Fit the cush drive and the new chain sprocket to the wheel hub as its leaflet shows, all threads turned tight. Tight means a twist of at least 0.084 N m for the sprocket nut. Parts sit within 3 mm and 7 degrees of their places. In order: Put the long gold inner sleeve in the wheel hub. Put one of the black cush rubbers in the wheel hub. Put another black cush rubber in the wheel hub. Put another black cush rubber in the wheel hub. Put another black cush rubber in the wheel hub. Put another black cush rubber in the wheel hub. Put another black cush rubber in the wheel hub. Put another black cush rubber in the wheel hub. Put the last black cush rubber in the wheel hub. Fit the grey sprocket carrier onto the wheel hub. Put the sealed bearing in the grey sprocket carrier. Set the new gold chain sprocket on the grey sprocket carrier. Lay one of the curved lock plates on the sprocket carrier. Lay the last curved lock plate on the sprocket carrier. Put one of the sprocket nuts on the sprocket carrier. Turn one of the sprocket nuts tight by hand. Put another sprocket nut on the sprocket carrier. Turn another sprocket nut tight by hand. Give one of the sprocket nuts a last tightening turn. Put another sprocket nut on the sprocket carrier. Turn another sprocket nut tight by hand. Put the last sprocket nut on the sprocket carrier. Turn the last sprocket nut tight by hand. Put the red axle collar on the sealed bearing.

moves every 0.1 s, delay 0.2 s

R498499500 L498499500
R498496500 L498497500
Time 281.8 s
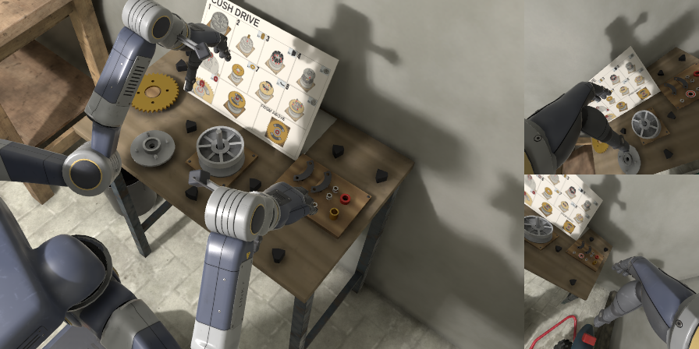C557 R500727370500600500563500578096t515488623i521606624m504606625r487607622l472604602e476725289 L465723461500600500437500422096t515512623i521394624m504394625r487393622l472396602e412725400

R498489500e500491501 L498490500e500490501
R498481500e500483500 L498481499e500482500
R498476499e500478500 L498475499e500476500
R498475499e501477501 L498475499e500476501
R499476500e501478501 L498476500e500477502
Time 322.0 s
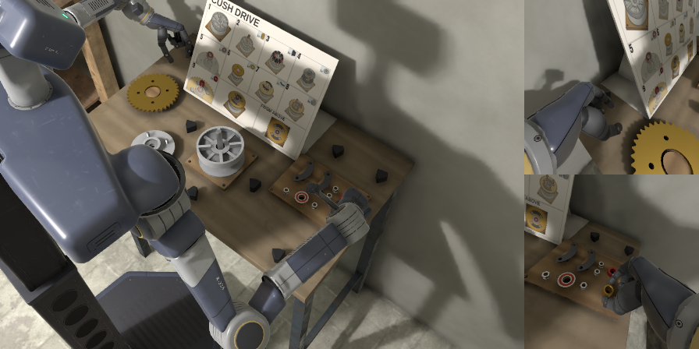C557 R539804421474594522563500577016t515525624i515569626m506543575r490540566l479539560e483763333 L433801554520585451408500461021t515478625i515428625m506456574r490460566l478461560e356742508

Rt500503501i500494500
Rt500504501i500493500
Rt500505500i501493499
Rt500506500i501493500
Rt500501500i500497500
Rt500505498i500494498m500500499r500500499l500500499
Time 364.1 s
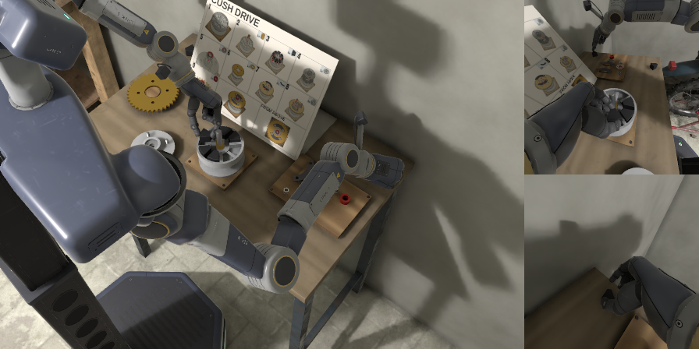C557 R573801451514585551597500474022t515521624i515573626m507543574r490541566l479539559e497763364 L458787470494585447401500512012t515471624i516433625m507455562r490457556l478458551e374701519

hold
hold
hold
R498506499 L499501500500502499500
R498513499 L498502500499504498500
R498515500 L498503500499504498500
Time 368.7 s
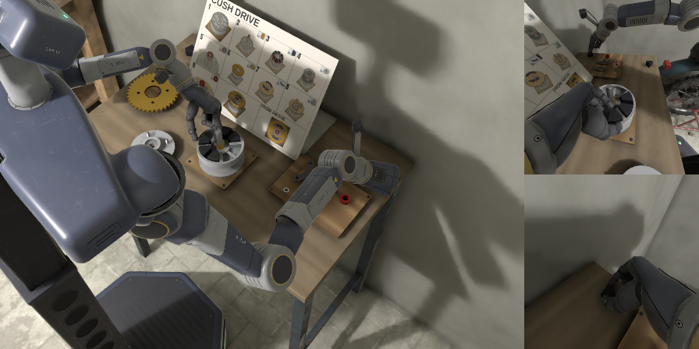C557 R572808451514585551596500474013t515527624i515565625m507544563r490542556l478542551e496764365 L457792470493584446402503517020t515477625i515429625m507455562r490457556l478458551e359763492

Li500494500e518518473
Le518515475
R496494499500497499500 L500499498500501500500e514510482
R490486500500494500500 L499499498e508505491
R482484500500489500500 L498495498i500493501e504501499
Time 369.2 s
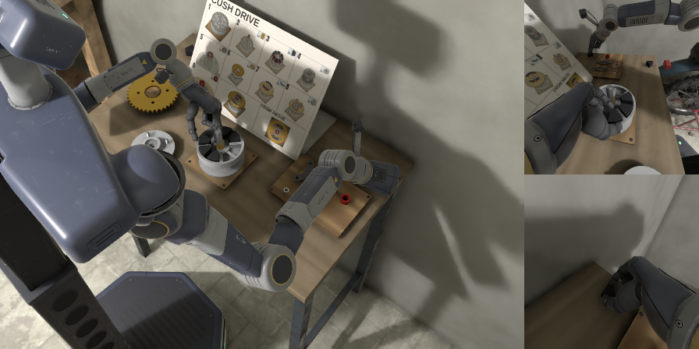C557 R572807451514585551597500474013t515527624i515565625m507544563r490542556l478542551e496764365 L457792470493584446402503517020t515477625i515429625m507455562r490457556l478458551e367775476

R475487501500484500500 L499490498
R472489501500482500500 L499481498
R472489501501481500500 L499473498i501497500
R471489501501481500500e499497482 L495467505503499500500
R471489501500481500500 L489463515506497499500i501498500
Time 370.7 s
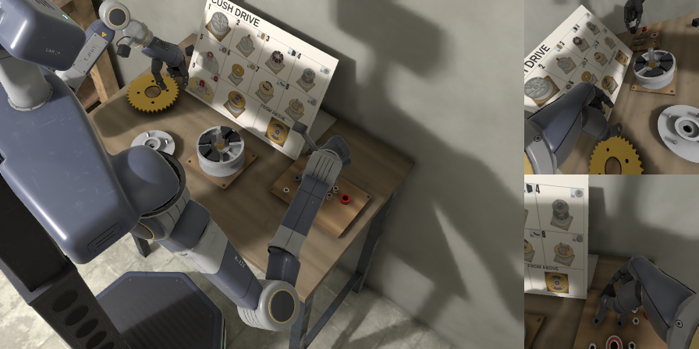C557 R527789454466585540576499565013t515527624i515565625m507544563r490542556l478542551e496758343 L433782508503599486400502495022t515479625i515428625m507456574r490459565l478460558e358774475

R470489503500481500500 L482512543515492503500
R471489503500481500500e511490505 L487513544516492503500e492497502
R471489503500481500500 L494512545516491504500l501501501e493495506
R470489502500481500500 L500512545516491504500e500496509
R470489502500482501500 L510513544516492504500e506496513
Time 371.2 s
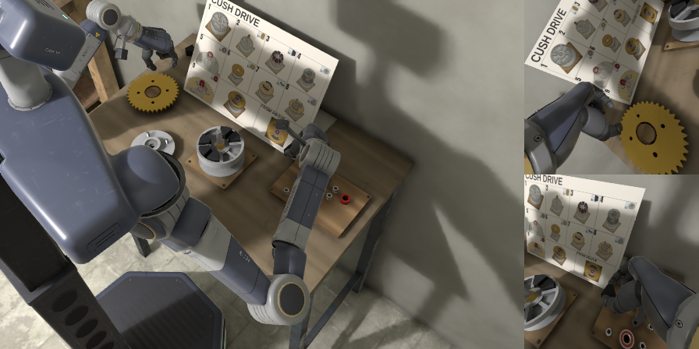C557 R511784455454585526549500587013t515527624i515565625m507544563r490542556l478542551e501754344 L424789534498599515402501480022t515479625i515428625m507456574r490460566l478460559e355774472

R471489503500482501500 L519513543515492505500
R471489503500482500500 L526512541515492505500
R470489503500482500500 L529511540515492505500
R470489503500481500500 L526511533513493504500
R469489502500481501500 L520510525510495503500e512488521
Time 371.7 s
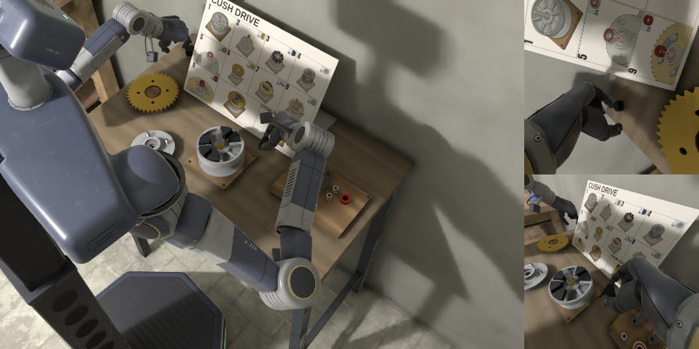C557 R495778457448585509516500599013t515527624i515565625m507544563r490542556l478542551e506750350 L432796559485591539406499465022t515479625i515428625m507456574r490460566l479461560e358770481

R469489502500482501500 L512509514506497501500e503488517
R470491503500482500500 L504506505e500494508
R471503502500483500500 L501504499
R474517501500484500500
R482528501500489500500e495509512
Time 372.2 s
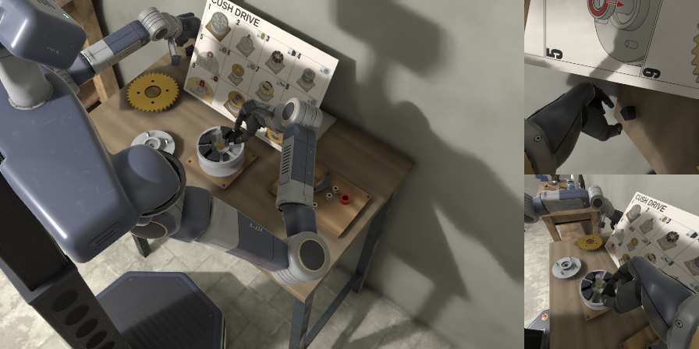C557 R479773458448585490481500598013t515527624i515565625m507544563r490542556l478542551e511747361 L439801569478585548409500458022t515479625i515428625m507456574r490460566l479461560e363766490

R493533500e493511504
R499526499e493509500
R500514499e496506499
R499505498e499502500
hold
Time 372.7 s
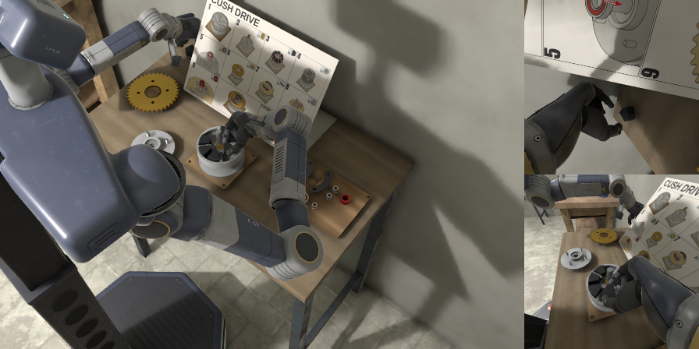C557 R473787459450585483469500595013t515527624i515565625m507544563r490542556l478542551e508751366 L439801569478585549409501459022t515479625i515428625m507456574r490460566l479461560e363766489

hold
hold
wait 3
R498502500499498500500 L499506499500499500500e497494506
R497504500498497500500 L499513500500498501500e494490510
R498505499 L499514501e496491509
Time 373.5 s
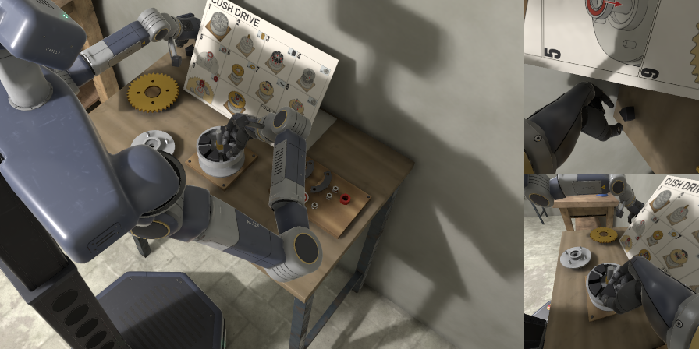C557 R472788458450585483469501595013t515527624i515565625m507544563r490542556l478542551e508752366 L439801569478585548409501458022t515479625i515428625m507456574r490460566l479461560e363766490

R499505498 L499512500e497495506
R499504497 L499506499e499497503
R498504497
R499504498
R500505499
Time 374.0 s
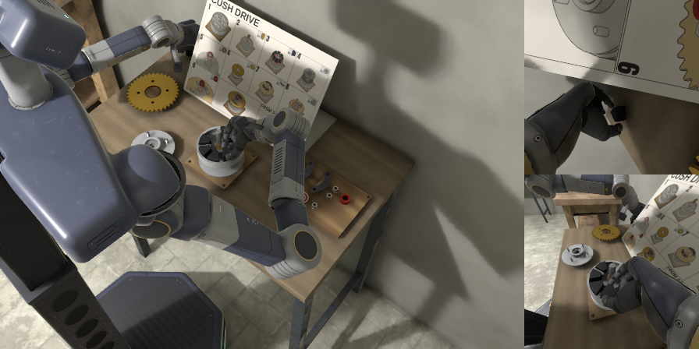C557 R472790458450585480466502594013t515527624i515565625m507544563r490542556l478542551e508752367 L439807570477585548410500457022t515479625i515428625m507456574r490460566l479461560e361763493

L500500499
hold
hold
hold
Rt501506499i501495499 Lt500494500i500505500
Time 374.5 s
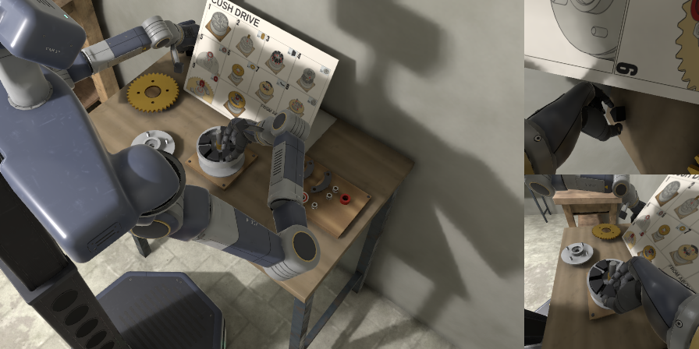C557 R472792458450585480466502594013t515527624i515564625m507544563r490542556l478542551e507753367 L439808570477585548410500457022t515479625i515428625m507456574r490460566l479461560e361763493

Rt501500500i500499500
Rt500498500i500501500 Li500505500
Rt500497500i500503500 Lt500495500i500505500
Rt500497500i500504500 Lt500498500i500502500
Rt500496500i500507500m500499503r500499502l500499501 Lt500494498i501506498m500500499r500499499l500500499
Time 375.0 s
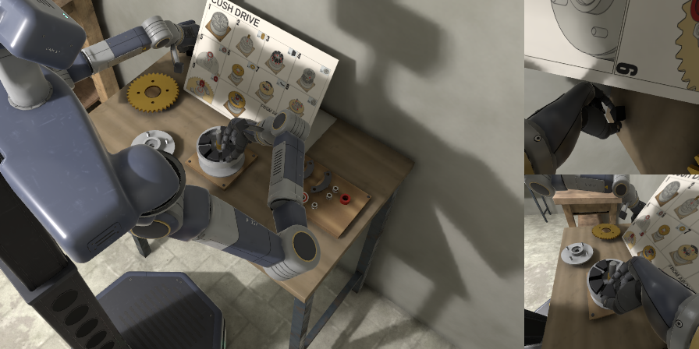C557 R472792458451585480466502594016t515524624i515566626m507544563r490542556l478542551e507753367 L439808569477585548410500457015t515474625i515432626m507456574r490460566l479461560e361763493

Rt500498500i500507500m500500506r500497503l501497503 Lt500490497i501510497m500500497r500500497l500500497
Ri500508500r500499506l500499504 Lt501488497i502511497l501500497
Ri500508500m499500506r500499504l500499503 Lm500500497r500500497
Ri500508500m499500502r500500503l500501504 Lm500500497r500500497l501499497
Rm500500502r500500502l501499504 L498493498i501511497m500500497r500500497
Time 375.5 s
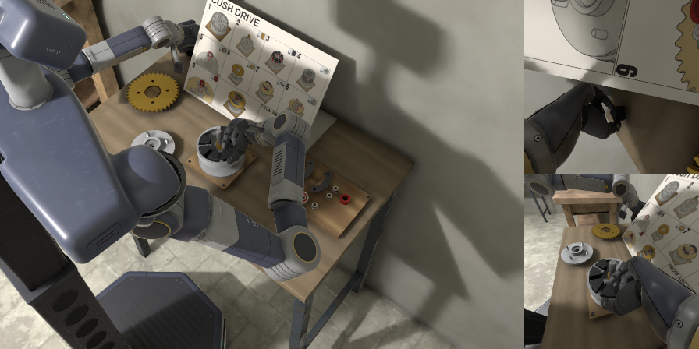C557 R472792458450585480467502594021t515521624i515569625m507544569r490540561l478540554e507753367 L439808569477585548410500457013t515472624i516434625m507456571r490460563l479461557e361763493

R497499499i500508501m500500502r500500502l501499504 L495483495m500500497r500500497l500500498
R497496498m500500503r500500502 L487478488500501500500m500500497r500500497l500500498
R498491498i500508501r500500502 L476480477499502499500e477506484
R498483499r500500502 L470483468499502499500m500500497r500499498l500499498e473509476
R497474499i500504501m500500501 L470484465499502500500e475511471
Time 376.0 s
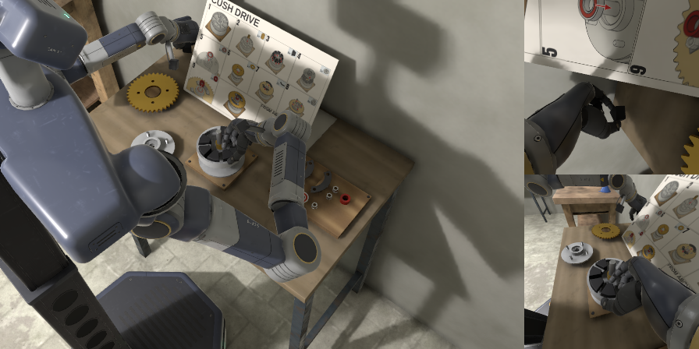C557 R472791457450585481467502594022t515521624i515573625m506544573r490540564l479539559e507753366 L435801566478585548409500458012t515472624i515434625m507456567r491460559l479461553e358763491

R501468493500500500500 L473484463499502500500e480510469
R508466481500502500500i500503501 L477483461499502500500m500499498r499499499l500499499e483509468
R516477467500505500500i500498500 L480483459499502500500e487509469
R521498458501507501500i500495499 L483483458499502501500e489508470
R523514453501507501500i500495499 L486484462499502501500r500499499l500499499e491505474
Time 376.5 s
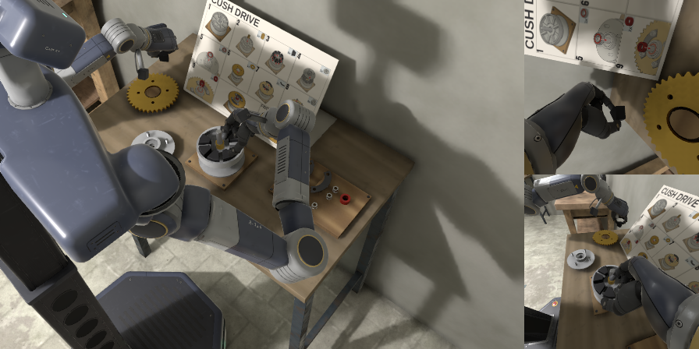C557 R475777452451585482469502595025t515521624i515578626m506544574r490540566l479539559e510748363 L421792546481585549408501462013t515472624i515434625m507455563r490459557l479459552e345769474

R523519453500506500500 L489487470e493502481
R523519454500506500500 L493493481499501500500
R523520454500507500500i500499500e471506461 L497498492
R523520455500507500500e471503465
R523519454500507500500e471502470 L499500499
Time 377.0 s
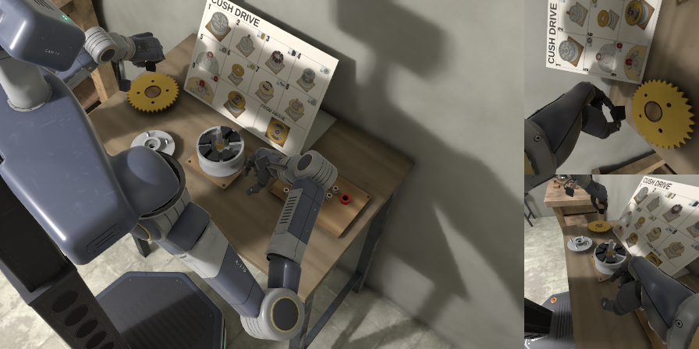C557 R487785427448585490483500598022t515521624i515573625m506544574r490540566l479539559e498753337 L415785531482585549406501465013t515472624i515434625m507455563r490458556l478458551e340771461

R524519454500507500500e472501475
R523519454500507500500e475500479
R520518458500506500500e479499484
R517517465500505500500e485499490
R511514477500503500500
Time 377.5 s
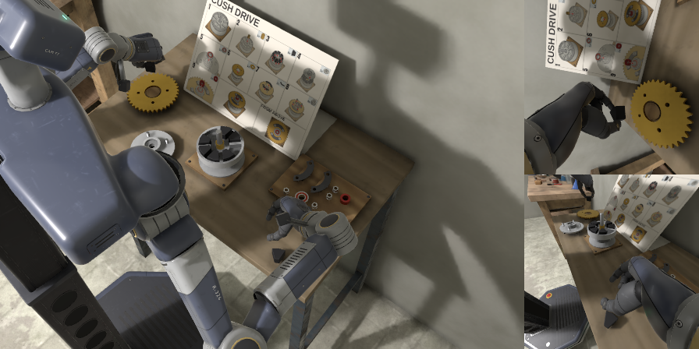C557 R500796403447585499497499600022t515521624i515573625m506544574r490540566l479539559e481755321 L415786531482586548406500465013t515472624i515434625m507455563r490458556l478458551e340771461

R505510490
R501506498
hold
hold
hold
